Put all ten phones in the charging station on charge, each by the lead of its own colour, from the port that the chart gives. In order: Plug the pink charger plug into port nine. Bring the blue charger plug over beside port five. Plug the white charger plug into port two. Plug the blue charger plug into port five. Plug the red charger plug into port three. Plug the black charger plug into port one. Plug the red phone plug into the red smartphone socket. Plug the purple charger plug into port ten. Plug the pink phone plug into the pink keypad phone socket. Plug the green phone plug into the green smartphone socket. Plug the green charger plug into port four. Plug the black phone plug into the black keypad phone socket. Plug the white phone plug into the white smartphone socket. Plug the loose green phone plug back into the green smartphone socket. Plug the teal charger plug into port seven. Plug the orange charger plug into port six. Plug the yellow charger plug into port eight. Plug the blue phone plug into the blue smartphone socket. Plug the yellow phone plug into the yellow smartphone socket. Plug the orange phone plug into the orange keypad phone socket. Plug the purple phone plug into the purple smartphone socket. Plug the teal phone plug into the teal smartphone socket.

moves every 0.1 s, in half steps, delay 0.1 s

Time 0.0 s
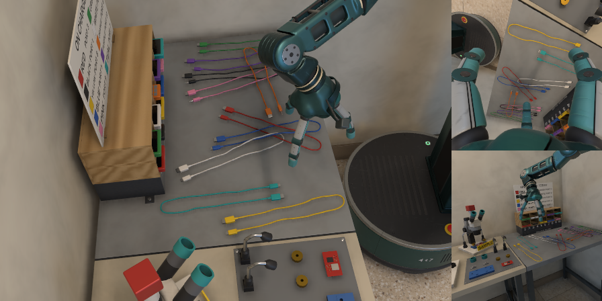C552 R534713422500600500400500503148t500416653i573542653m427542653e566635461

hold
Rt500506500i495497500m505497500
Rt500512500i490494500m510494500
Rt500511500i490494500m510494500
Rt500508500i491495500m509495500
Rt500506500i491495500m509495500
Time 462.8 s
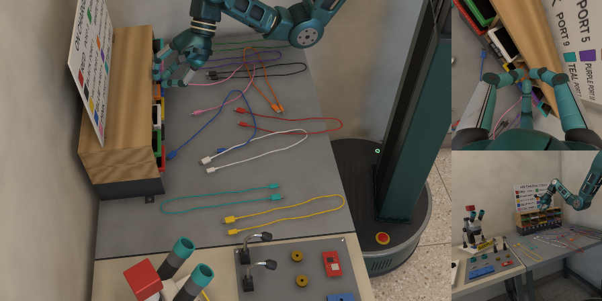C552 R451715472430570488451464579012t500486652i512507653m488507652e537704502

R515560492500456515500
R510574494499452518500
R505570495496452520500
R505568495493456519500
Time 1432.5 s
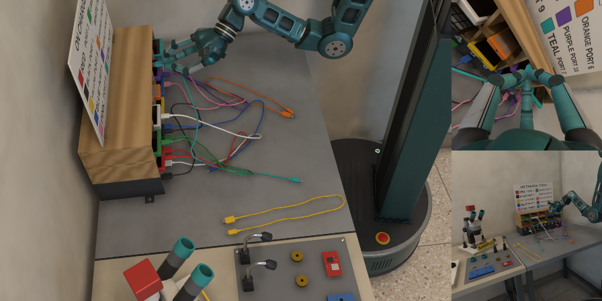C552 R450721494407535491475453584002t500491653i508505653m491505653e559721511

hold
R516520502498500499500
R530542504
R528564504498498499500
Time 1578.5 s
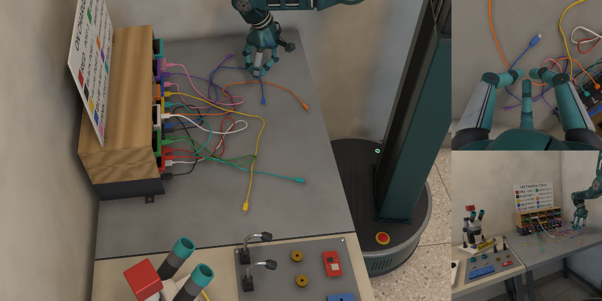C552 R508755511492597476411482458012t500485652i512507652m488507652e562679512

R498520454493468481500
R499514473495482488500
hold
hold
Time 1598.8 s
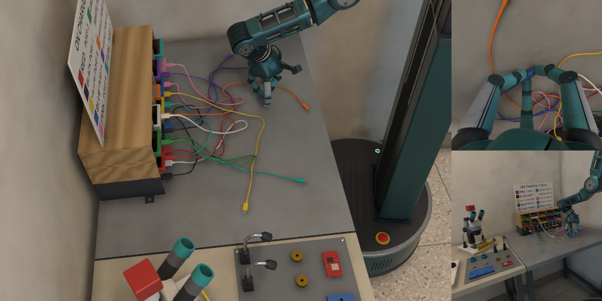C552 R513761503501600494418497443013t500490654i522513653m492505653e558679506

Rt500504498m510494494
R498500499t500506496m510494494
hold
hold
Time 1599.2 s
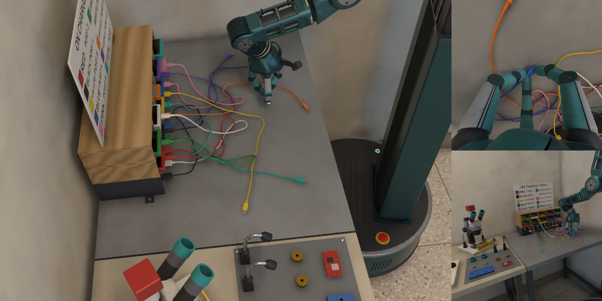C552 R513761502501600494418497443011t500490653i522513653m496503651e558679506

hold
hold
hold
hold
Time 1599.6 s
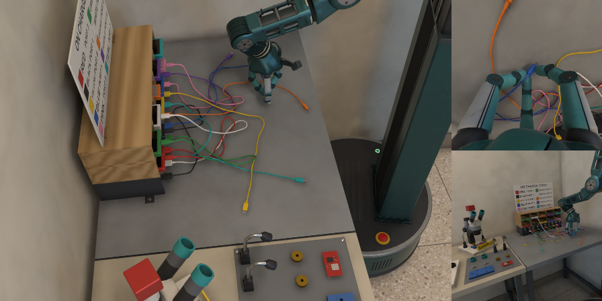C552 R513761502501600494418497443009t500491652i522513653m497502650e558679506

hold
Rt500500501m496502502
Ri494497500
hold
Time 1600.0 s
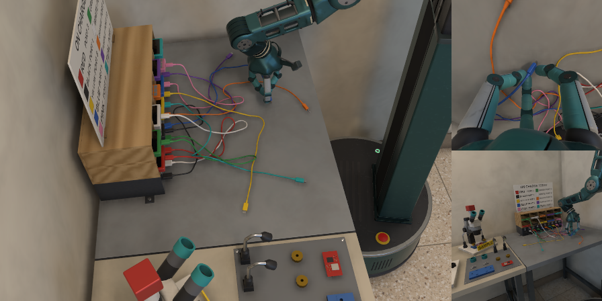C552 R513761502501600494418497443010t500490653i521512653m496502650e558679506

Ri494496500
Rt500502499i493496498
Ri492495498
Ri493496497
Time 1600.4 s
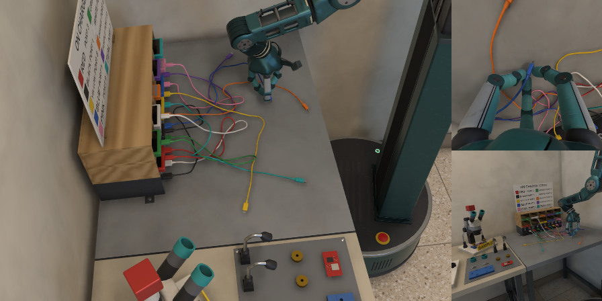C552 R513761502501600494418497443005t500490653i514508653m494503651e558679506

Ri494496497
Rt500503499
Rt500504498i497498498
Rt500506497i498499499
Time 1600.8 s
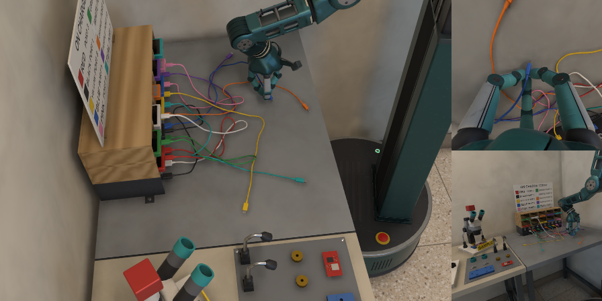C552 R513761502501600494418497443004t500490653i512507652m494503651e558679506

Rt500507496i500500499
Rt500508496i501500500
Ri501500500
Rt500502499
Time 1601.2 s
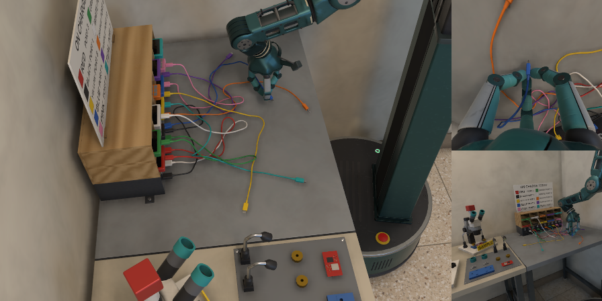C552 R513761502501600494418497443004t500492652i514508652m494504651e558679506

Rt500501500
Rt500500501i499499500
Ri498499501
Rt500501499i497498500
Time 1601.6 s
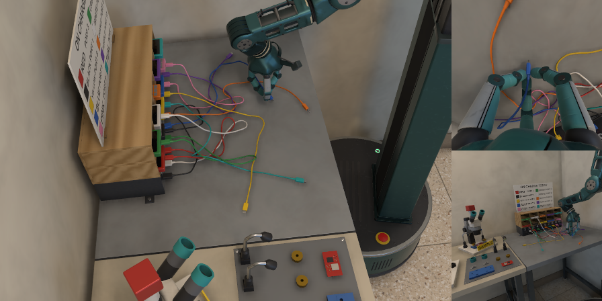C552 R513761502501600494418497443006t500491654i514508653m493504652e558679506

Rt500501499
hold
Rt500503498i498499498
Rt500504498i499500498
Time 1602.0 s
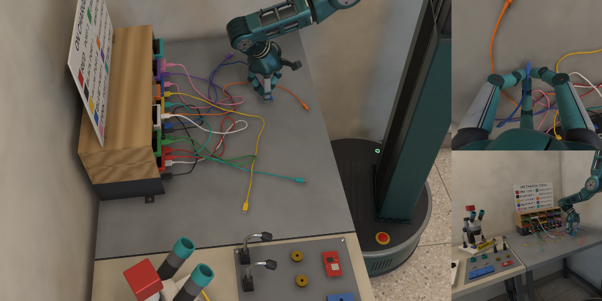C552 R513761502501600494418497443005t500490653i513508653m494504651e558679506

Rt500505497i505503499
Rt500505497
Rt500503499i505503499
Rt500501500i507504501
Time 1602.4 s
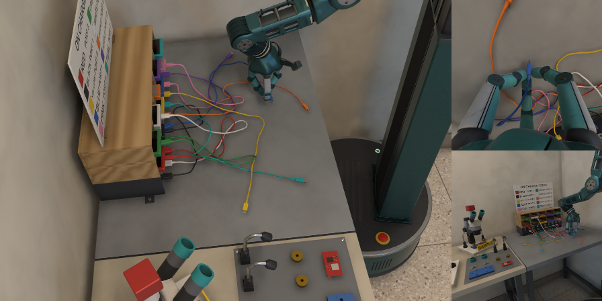C552 R513761502501600494418497443007t500492652i517510652m493504652e558679506

Rt500500501i505503501
hold
hold
Rt500501499
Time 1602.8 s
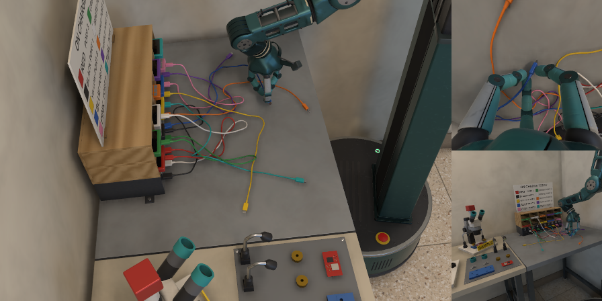C552 R513761502501600494418497443012t500491653i522513653m493504652e558679506

hold
hold
hold
R501510498506500502500
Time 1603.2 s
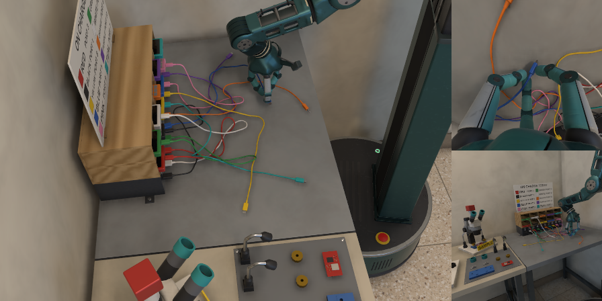C552 R513761502501600494418497443012t500491653i522513653m493504652e558679506

R501520498510500503500
R501516498
hold
hold
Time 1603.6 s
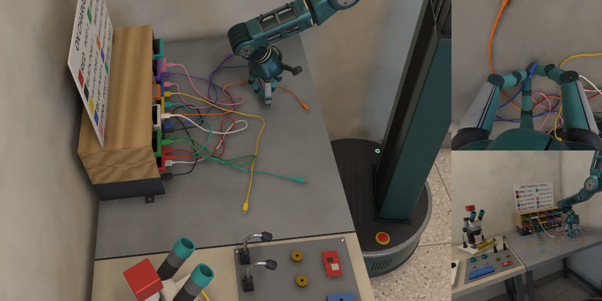C552 R513763502500600498418499443012t500491653i522513653m493504652e557678505

hold
Rt500493500m495503500
hold
Rm494503501
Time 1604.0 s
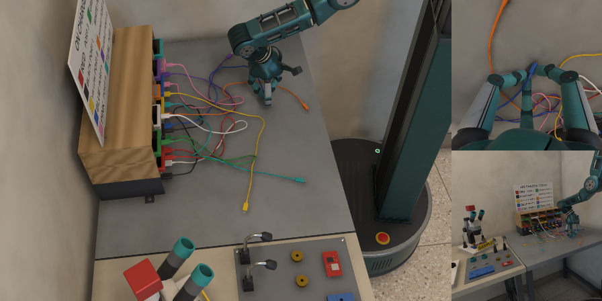C552 R513763502500600498418499443017t500486653i522513653m490506651e557678505

Rm496502501
hold
hold
hold
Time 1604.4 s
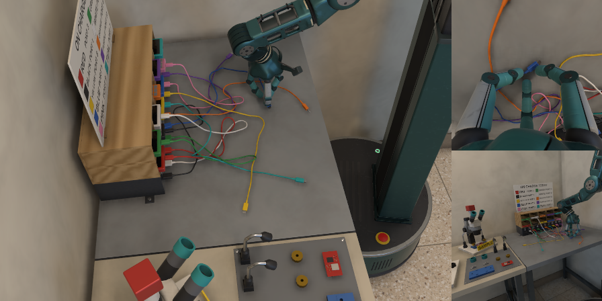C552 R513763502500600498418499443021t500484653i522513653m487508652e557678505

hold
hold
R495488505492500498500
R488476511482500497500
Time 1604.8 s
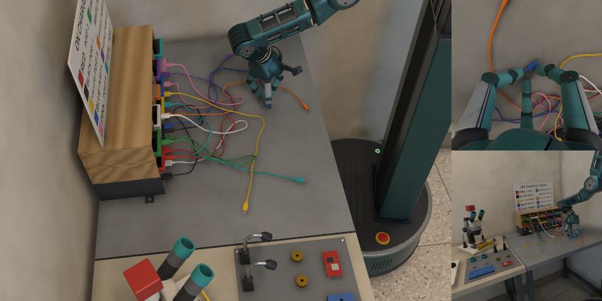C552 R513763502501600496418498443022t500484653i522513653m487508652e557678506

R484470514478500498500
R486474513480500498500
R492484508485500500500
hold
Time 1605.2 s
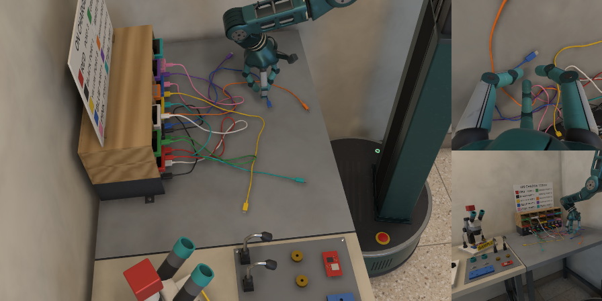C552 R510758504502598483418491443022t500484653i522513653m487508652e557678509

R500500500
hold
hold
hold
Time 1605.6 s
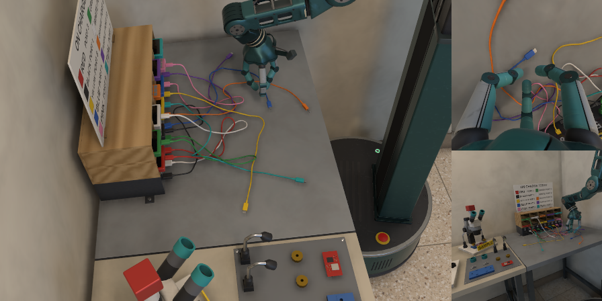C552 R510757504502598481418491444022t500484653i522513653m487508652e557678509

hold
hold
hold
hold
R511508491514496502500
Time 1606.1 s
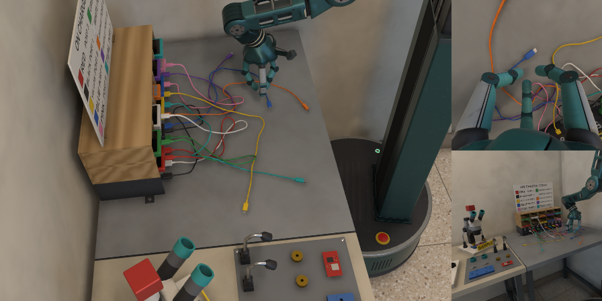C552 R510757505502598481418491443022t500484653i522513653m487508652e557678509

R520516481526490503500
R525520478530486504500
R522520479529486506500
R516522486527492506500
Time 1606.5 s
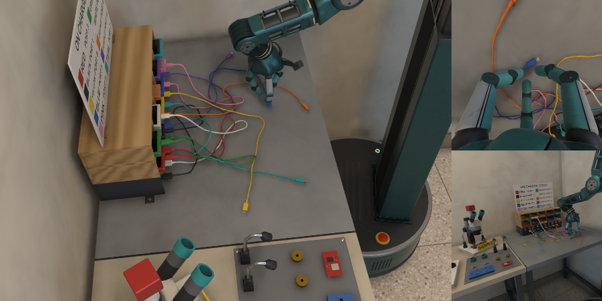C552 R514761501499600502423500436022t500484653i522513653m487508652e560679505

R506522493524498505500
R499518498514500502500
R498512499
R500508500i500500501
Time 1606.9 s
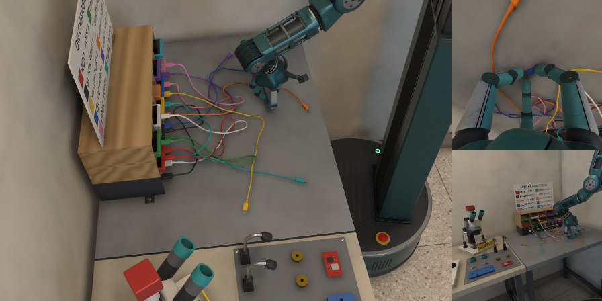C552 R515765500497599513424507435021t500484653i521512652m487508652e558678502

R501508502
hold
Ri502501502
hold
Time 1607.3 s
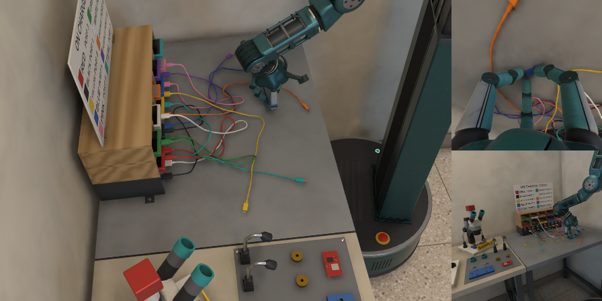C552 R515765500497599513424506435020t500484653i520512651m487508652e558678502

Ri503502502
hold
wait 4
R501500504496500499500
R501494504494500498500
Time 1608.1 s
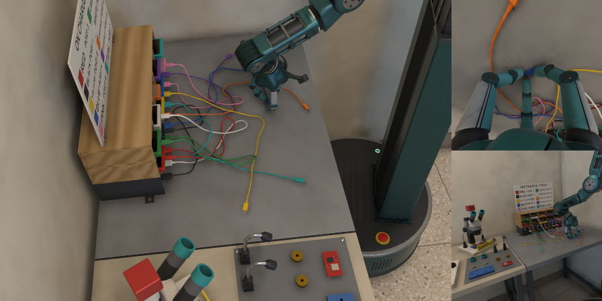C552 R515765500497599512424505435021t500484653i521512652m487508652e558678502

R499494502i503502502
R499496498i501501501
R501502496504500501500i499500500
R501506498506500502500i498499499
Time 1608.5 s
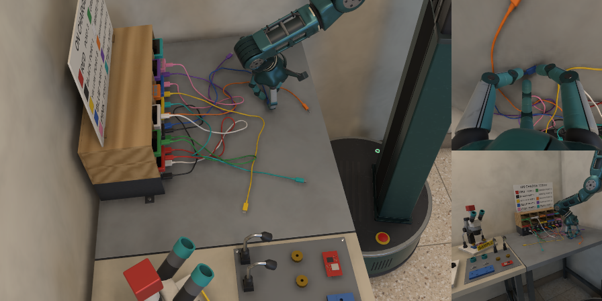C552 R515764500497599512424506435022t500484653i523513653m487508652e559678503

R500508500
R500508500502500501500i498499498
R500508500i498499499
hold
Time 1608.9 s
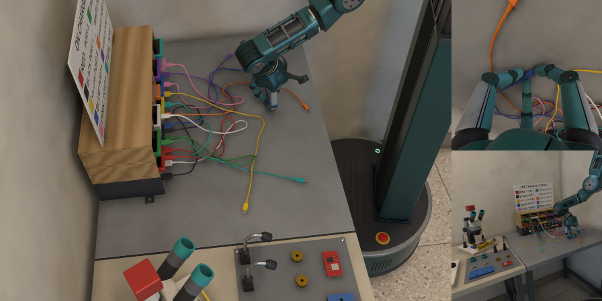C552 R515765500497599513424506435021t500484653i521512651m487508652e558678502

Ri499500501
Ri500500502
Ri499500502
hold
Ri501500502
Ri502501502
Ri504502502
Ri505503502
Ri506504502
